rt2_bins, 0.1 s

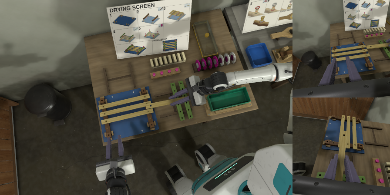R 497 -30 932, 23 60 -76, 93 -36 -1, 22. L 474 294 1056, 68 -25 -69, -34 -94 0, 31. Base. Camera 366 203 1921, 21 -13 -97, -54 -84 -1

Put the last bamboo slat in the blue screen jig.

0 132 148 128 128 128 130 255 128 128 128 128 128 128 193 128 128 128
